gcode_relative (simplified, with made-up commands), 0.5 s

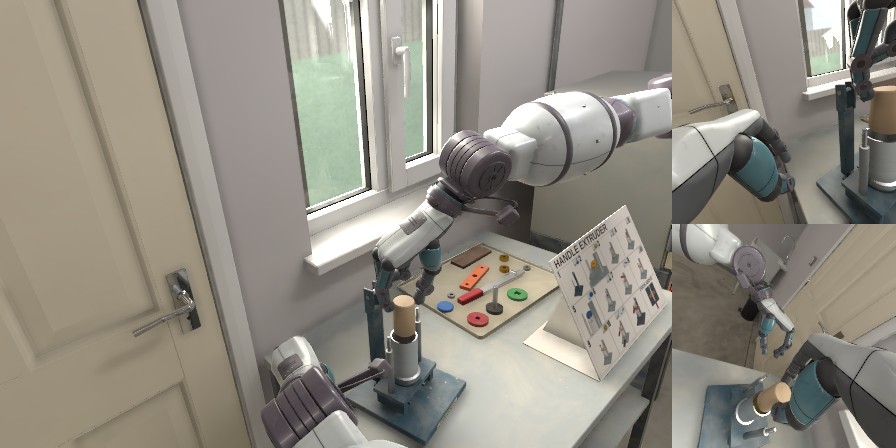R 714 -286 222, 10 -9 -99, 81 58 2, 19, tips 22 31 153, 23 84 155, 9 55 79. L 834 -164 116, 0 -48 -88, -79 54 -30, 20, tips 22 -38 153, 30 -78 154, 6 -78 155. Base. Camera 575 329 663, 34 -84 -42, -94 -33 -9

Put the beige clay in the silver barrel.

T1 G91 G1 X2.1 Y1.5 Z-7.3 A-1.9 B0.6 C0.0 S3.4
